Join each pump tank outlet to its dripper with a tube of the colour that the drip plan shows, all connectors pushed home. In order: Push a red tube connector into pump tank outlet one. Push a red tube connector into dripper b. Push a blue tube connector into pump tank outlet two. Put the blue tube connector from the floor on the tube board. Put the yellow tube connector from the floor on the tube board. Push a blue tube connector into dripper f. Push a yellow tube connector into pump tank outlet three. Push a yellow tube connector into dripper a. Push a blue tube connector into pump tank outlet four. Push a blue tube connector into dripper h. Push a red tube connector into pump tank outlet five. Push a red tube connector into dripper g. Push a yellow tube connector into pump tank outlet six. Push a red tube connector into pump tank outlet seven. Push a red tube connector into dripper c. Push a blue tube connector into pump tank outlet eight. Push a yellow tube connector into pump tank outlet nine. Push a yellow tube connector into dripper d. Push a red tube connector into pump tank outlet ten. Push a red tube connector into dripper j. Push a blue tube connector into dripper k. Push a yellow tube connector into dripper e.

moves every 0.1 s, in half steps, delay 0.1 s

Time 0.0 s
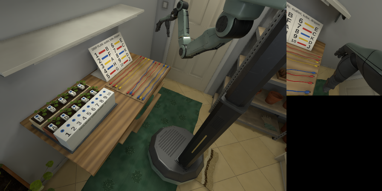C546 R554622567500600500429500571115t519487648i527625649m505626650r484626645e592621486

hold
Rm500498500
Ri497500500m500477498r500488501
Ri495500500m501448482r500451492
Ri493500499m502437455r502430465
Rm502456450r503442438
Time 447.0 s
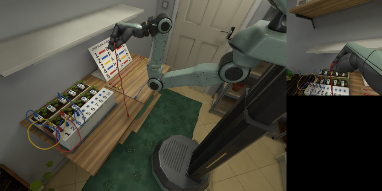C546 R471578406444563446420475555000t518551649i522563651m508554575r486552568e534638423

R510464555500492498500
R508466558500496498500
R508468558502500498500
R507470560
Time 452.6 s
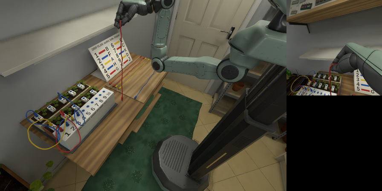C546 R475568432448566446417477551000t518551649i522563651m508554575r486552568e541627443

R501550524
R509550531502500498500
R516548537504500497500
R522544544504500497500
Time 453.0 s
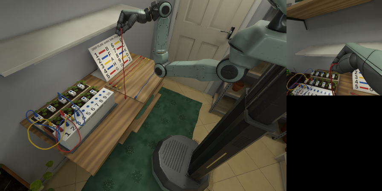C546 R476579438449567446417477551000t518551649i522563651m508554575r486552568e547635443

R525542550503502495500
R527542550503500495500
R526544548503500495500
R524544548505500495500
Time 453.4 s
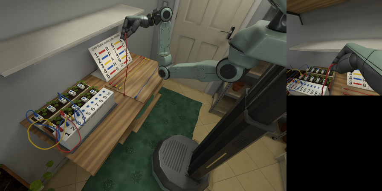C546 R481589449450569448417478551000t518551649i522563651m508554575r486552568e556641446

R524544548505500495500
R527546550505500495500
R527548551505500493500
R527550551505500493500
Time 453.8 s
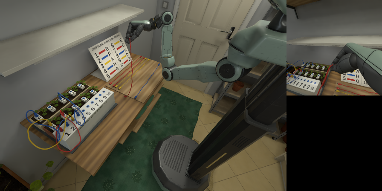C546 R487600460453573450416480550000t518551649i522563651m508554575r486552568e563645448

R527554551507500492500
R527556550509500492500
R527554550508500490500
R527556551506502491500
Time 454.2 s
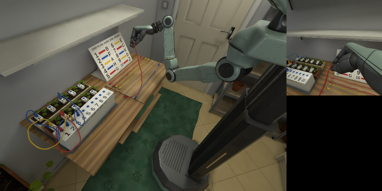C546 R494612472458578454415482549000t518551649i522563651m508554575r486552568e570648449

R527556551509502492500
R527556551509500492500
R527558550508500490500
R527558550508500490500
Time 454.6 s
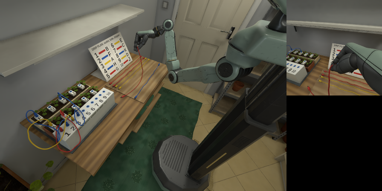C546 R500625484463583458414485548000t518551649i522563651m508554575r486552568e575651449

R527556550508500490500
R527556551508502490500
R527556551509502492500
R527556550509500492500
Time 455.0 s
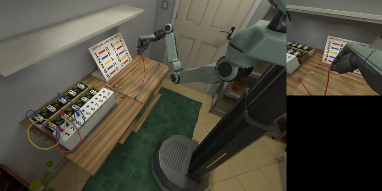C546 R506638495469588463413489548000t518551649i522563651m508554575r486552568e579653450

R527558550508500490500
R525558550508500490500
R527556551509500492500
R527556551509502492500
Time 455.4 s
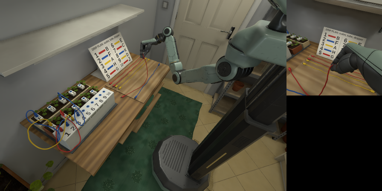C546 R513651507475591468412492547000t518551649i522563651m508554575r486552568e583653451

R527556550509502492500
R527556550508500490500
R525556550508500490500
R524554548509500492500
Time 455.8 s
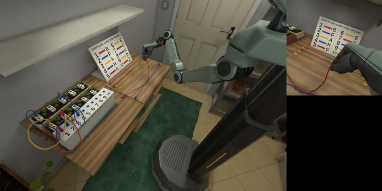C546 R519664519481594473412496547000t518551649i522563651m508554575r486552568e585652453

R526550548507502494500
R524546546505502495500
R524544544505500495500
R523542542505500495500
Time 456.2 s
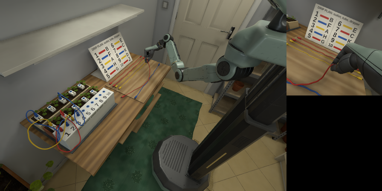C546 R525675529486596477412498547000t518551649i522563651m508554575r486552568e587649456

R521540543505500497500
R521538541505500497500
R521540541
R521538541504502497500
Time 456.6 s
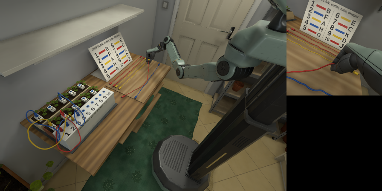C546 R530685539488597479411499546000t518551649i522563651m508554575r486552568e589645460

R521538541504502497500
R518536539504500497500
R518534537504500499500
R516528529
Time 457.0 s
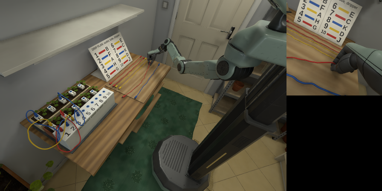C546 R534693548490598480411500546000t518551649i522563651m508554575r486552568e590636467

R512522520
R506512511
hold
R500502500502500498500
